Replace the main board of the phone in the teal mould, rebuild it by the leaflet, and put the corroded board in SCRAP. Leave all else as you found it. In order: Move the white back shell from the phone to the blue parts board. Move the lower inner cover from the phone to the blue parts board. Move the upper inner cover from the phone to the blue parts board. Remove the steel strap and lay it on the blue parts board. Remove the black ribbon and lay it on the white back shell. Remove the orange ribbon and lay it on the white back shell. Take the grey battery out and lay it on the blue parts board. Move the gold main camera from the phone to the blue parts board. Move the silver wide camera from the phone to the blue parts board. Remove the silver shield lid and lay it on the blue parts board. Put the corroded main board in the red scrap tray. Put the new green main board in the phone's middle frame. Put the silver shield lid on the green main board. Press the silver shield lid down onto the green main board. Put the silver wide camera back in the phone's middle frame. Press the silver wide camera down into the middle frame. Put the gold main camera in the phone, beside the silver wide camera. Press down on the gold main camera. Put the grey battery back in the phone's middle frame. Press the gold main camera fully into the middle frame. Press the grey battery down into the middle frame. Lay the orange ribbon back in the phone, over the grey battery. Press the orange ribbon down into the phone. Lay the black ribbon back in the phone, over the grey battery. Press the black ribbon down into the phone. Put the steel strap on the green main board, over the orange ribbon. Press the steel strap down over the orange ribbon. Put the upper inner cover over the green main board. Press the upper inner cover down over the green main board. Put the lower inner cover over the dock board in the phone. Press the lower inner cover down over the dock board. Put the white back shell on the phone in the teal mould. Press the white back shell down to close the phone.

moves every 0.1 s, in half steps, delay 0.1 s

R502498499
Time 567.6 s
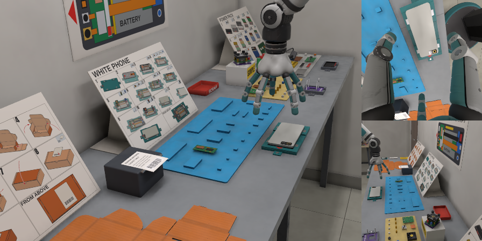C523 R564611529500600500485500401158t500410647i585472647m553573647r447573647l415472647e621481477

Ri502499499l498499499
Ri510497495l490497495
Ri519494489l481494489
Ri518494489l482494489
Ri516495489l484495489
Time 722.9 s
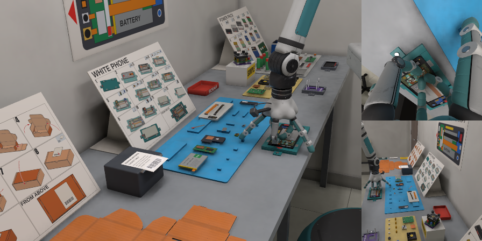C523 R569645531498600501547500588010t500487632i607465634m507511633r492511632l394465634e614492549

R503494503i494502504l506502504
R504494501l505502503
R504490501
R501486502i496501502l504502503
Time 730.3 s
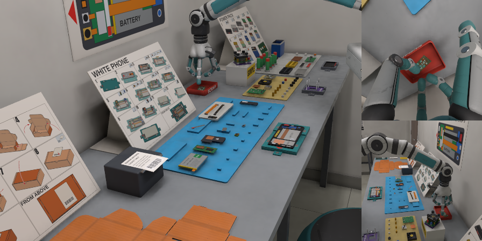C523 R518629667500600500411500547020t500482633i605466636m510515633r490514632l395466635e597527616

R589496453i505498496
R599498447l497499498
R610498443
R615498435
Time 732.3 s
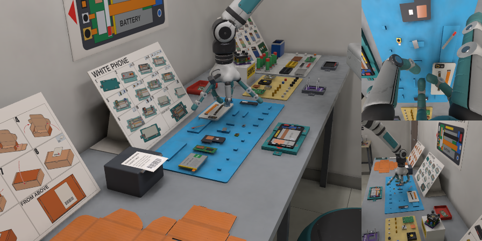C523 R530626566500600501493499600019t500482633i612463630m510515633r490514632l387463629e606496569

R442498391499544502500
R442498391499544502500
R445500396498542501500
R453502411498536501500
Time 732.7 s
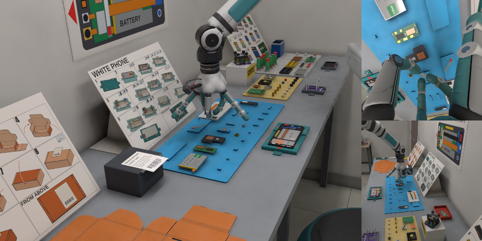C523 R516627541500600501526499596019t500482633i612463630m510515633r490514632l387463629e598505558

R466506432499528502500
R482516461499516502500
R493526488
R500528500
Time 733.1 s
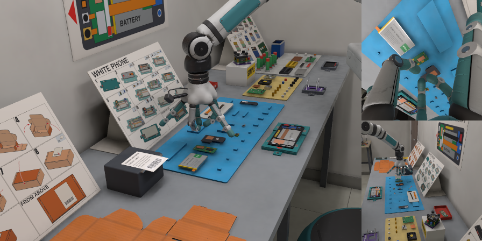C523 R508629526500600501546499589019t500482633i612463630m510515633r490514632l387463629e593515550

R503524503
R501512502
R502502501
hold
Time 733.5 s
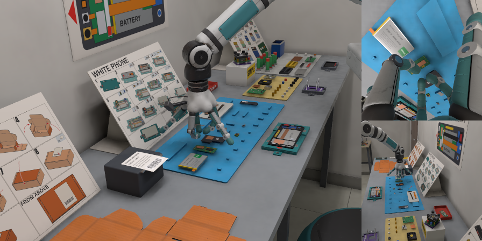C523 R508634526500600500546500589019t500482633i612463630m510515633r490514632l387463629e592518550

hold
hold
hold
R501498502500502500500
hold
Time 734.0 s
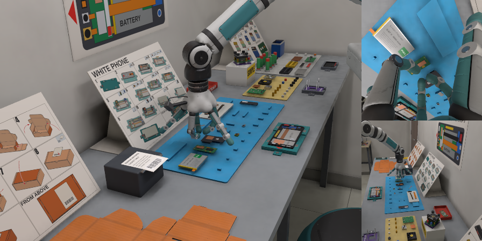C523 R508634525500600500546500589019t500482633i612463630m510515633r490514632l387463629e592518550

hold
R504500501
R503514503
R503528503500502500500
R503536503
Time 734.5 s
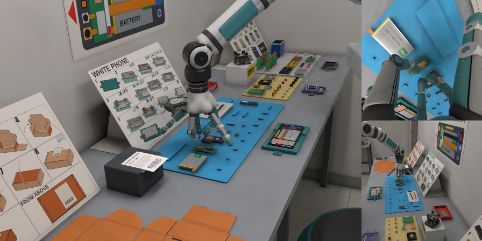C523 R508636526500600500547500588019t500482633i612463630m510515633r490514632l387463629e591518550

R504534501
R502526501
R501516502
R503510503
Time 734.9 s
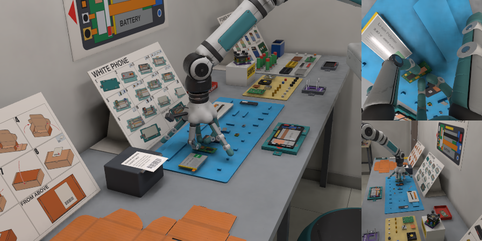C523 R508643526500600500548500588019t500482633i612463630m510515633r490514632l387463629e589523549

R502506501
R502502501
hold
hold
Rt500501500m499498500r501499500
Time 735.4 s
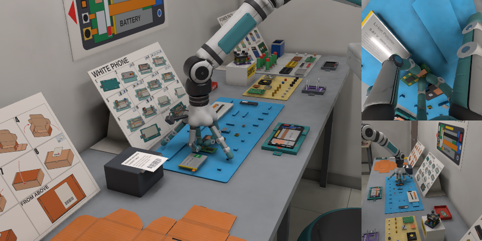C523 R508645526500600500548500588019t500483632i612463630m510514633r490514632l387463629e589524549

Rt500505500m497496500r503497500
hold
Rt500504500m497496500r503496500
Rt500499500m497496500r502496500
Rt500501500m500499500r500499500
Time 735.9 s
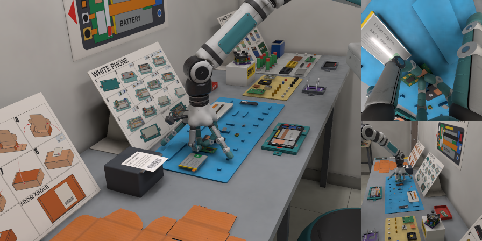C523 R508645526500600500548500588011t500487633i612463630m508511633r492511633l387463629e589524549

Rt500503498i499501501m499498498r501499498l502501501
R502500501t500504498i496502504r501499498l505502504
Ri494502505l506502505
Ri494502505l506502505
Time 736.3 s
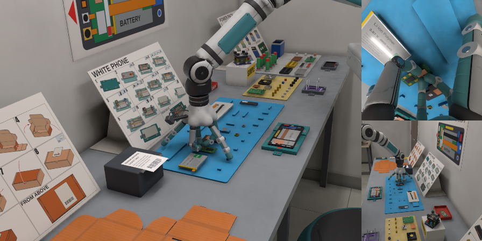C523 R508645526500600500548500588010t500487632i610464632m507511633r492511632l391465632e589524549

R503496503i495501504l506502505
Ri494502504l506502505
R502494501i494502504l506502504
R502494501l506502504
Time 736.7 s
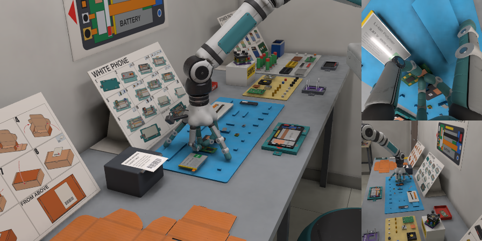C523 R508645526500600500548500588010t500487632i604466636m507511633r493511632l396466637e589523549

R502494501i494502504
R503490503i494502504l505502503
R503486503
R502478501
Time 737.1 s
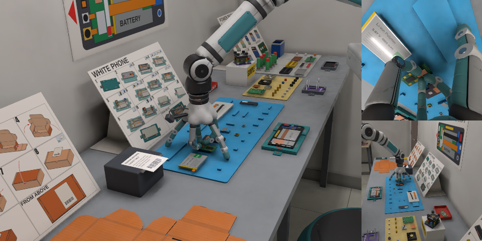C523 R508643526500600500548500588010t500487632i598468640m507511633r493511632l402468640e589523549

R504470501
R518454503
R540446505
R575460507
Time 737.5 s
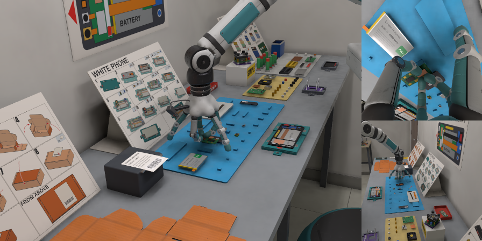C523 R511636526500600500548500588010t500487632i597469641m507511633r493511632l404469641e592518550

R608482508
R622494510
R624496511
R624498511499498498500
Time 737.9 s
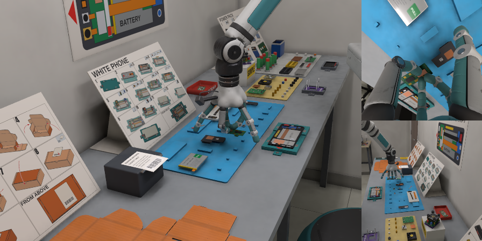C523 R534632528499600500548500588010t500487632i597469641m507511633r493511632l404469641e603501551

R623498513
R615496513
R604496509
R581502507
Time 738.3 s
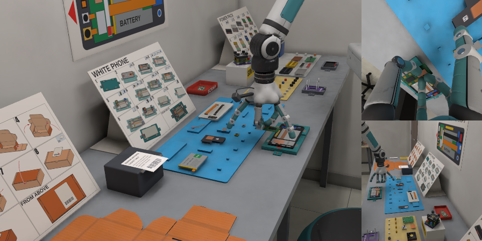C523 R559632530500600500547501588010t500487632i597469641m507511633r493511632l404469641e616489553

R555508505500498500500
R528506504
R510500503501500498500
hold
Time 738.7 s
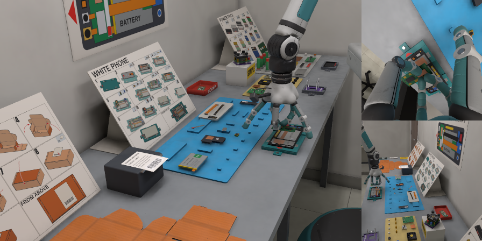C523 R569633531500600500546500589010t500487632i597469641m507511633r493511632l404469641e622486553

hold
hold
hold
Ri499500500m500497498r500497498l501500501
hold
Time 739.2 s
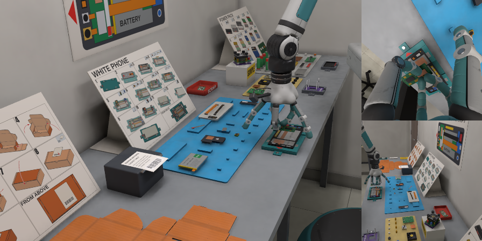C523 R569633531500600500546500589010t500487632i597469642m507511633r493511632l404469641e622486553

hold
R502510501500500506500
R501522502503500511500
R499528502505500512500
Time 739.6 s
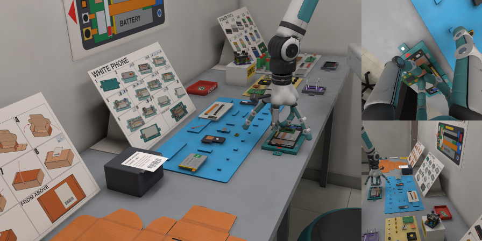C523 R569635531498600501546501589010t500487633i596469642m507511632r492511632l404469642e621486553

R500530500504500509500
R502528501502500507500
R503524503
R503516503
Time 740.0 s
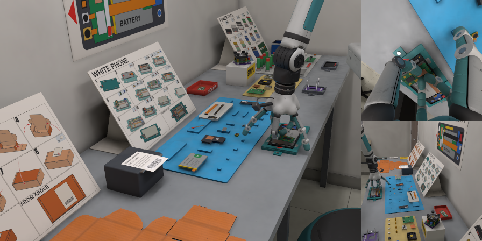C523 R569642531492600503546501589010t500487633i596469642m507511632r492511632l404469642e618489550

R501508502
R501504502
hold
hold
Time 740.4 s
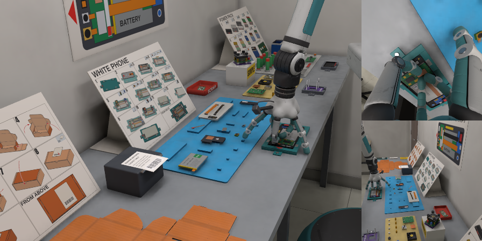C523 R569644531491600503547501589010t500486633i596469642m507511632r492511632l404469642e616491549

R502498501
R501498498499502502500
hold
R502498499500500500500
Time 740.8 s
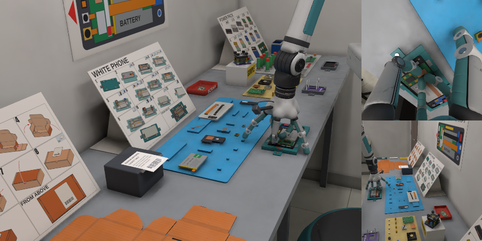C523 R568644531491600503547502588010t500487633i596469642m508511632r493511632l404469642e616491549

R504500499
R506500502
R506498502499500498500
hold
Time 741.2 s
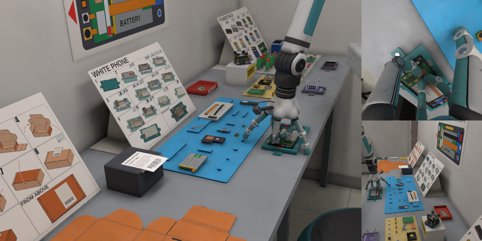C523 R569644531491600503547501588010t500487633i596469642m508511632r492511632l405469642e616491548

R502500501499500498500
R502500501497500497500
R501500502497502495500
R502500501497500495500
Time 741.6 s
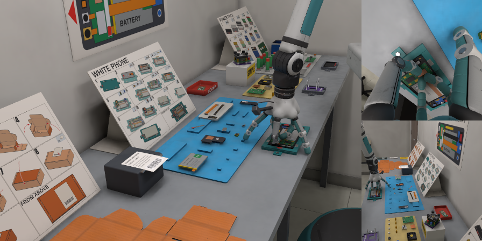C523 R569644531494600501547502588011t500487633i596469642m508511632r492511632l405469642e616491549

R500500500497496495500
R499500502497498495500
R501500502497502497500
R501502502499502498500
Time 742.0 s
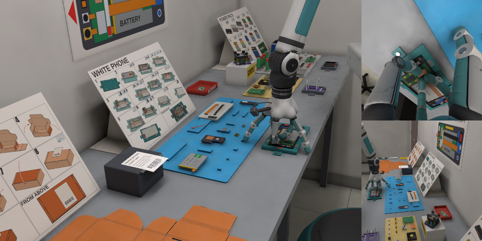C523 R569645531498600500547501588011t500487633i596469641m508511632r492511632l405469642e614492550

R500502500499498498500
hold
R499504502499502498500
Rt500504497i499500501m500497499r500498499
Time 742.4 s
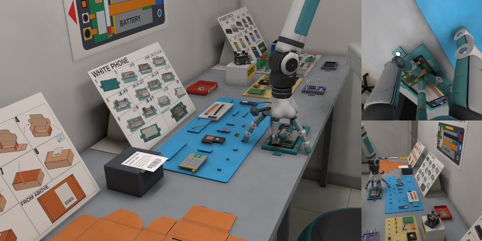C523 R569645531498600499546502589011t500487633i596469641m508511632r492511632l405469642e614492550

hold
hold
R499500502
R501496502499500498500
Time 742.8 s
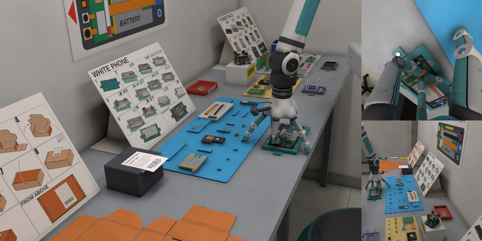C523 R569645531497600499547502588011t500487633i596469642m508511633r492511632l405469642e614492550

R501494502
R502492501500500500500
R502490501500500500500
R504486501
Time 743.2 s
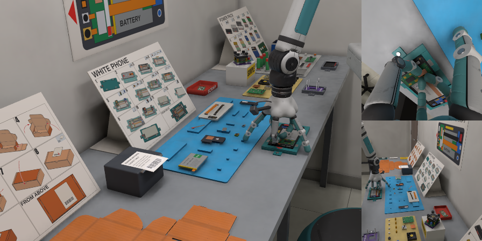C523 R569644531497600499547502588011t500487633i595469642m508511633r492511632l405469642e615491550

R501474502501500498500
R501464502501500496500
R499460502
R499462502501500498500
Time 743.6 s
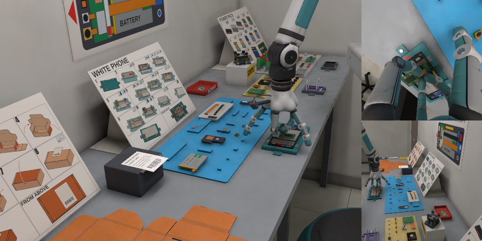C523 R569638531499600499547501588011t500487633i595469642m508511633r492511632l405469642e618489551

R501476502
hold
R502498501
hold
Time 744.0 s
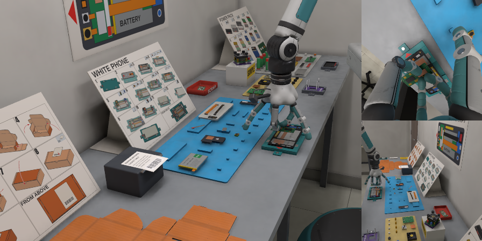C523 R569634531500600499547501588011t500487633i595469642m508511633r492511632l405469642e621486553

hold
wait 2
R501508502503500505500
R501516502505500512500
R503520503504500514500
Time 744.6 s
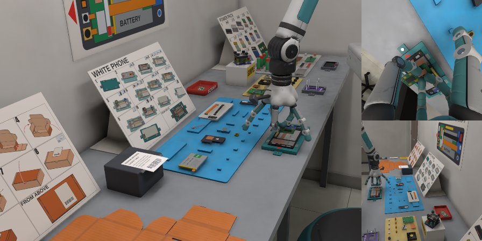C523 R569635531497600501547501588011t500487633i595469642m508511633r492511632l405469642e621486552

R504520501504500514500
R504526501504500509500
R502528501500500506500
R502520501
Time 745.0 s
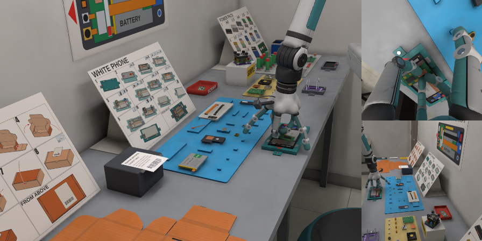C523 R569641531489599504547502588011t500487633i595469642m508511633r492511632l405469642e619488550

R504512501
R503504503500498500500
hold
hold
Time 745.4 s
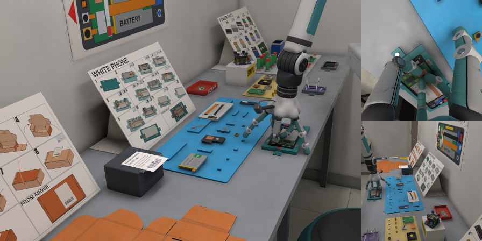C523 R569644531488599503546503589011t500487633i595469642m508511633r492511632l404469642e617490548

R502500501
R501500498500502500500
Rm499496497r500499499
hold
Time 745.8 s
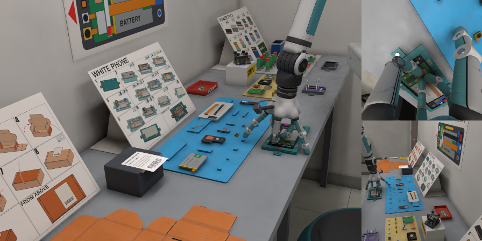C523 R569644531489599503547502588011t500487633i595469642m508511633r492511632l404469642e617490548

R504498501
R506498502
R506500502500500500500
hold
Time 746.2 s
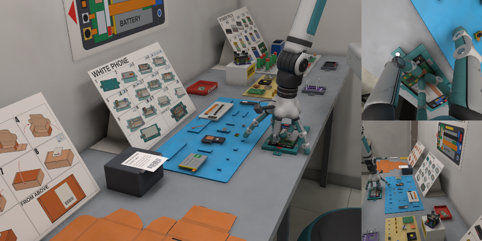C523 R569644531489599503547503588011t500487633i595469642m508511633r492511632l405469642e617490548

R504500501499500498500
R504500501497500495500
R501500502497502495500
R500500500497500495500
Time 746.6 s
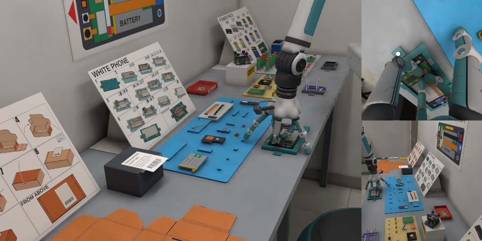C523 R569644531492600502547502588011t500487633i595469642m508511633r492511632l405469642e617490549

R500500500497496495500
R499500502497498497500
R501500504497502497500
R501500502
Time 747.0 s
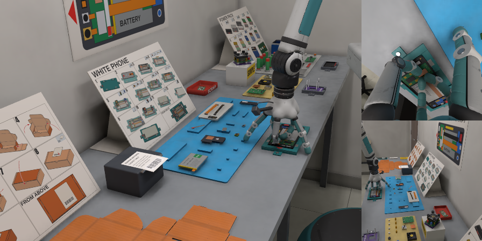C523 R569645531495600500547503588011t500487633i595469642m508511633r492511632l405469642e615491549

R500500500501498498500
hold
R501500502500500500500
R501500502
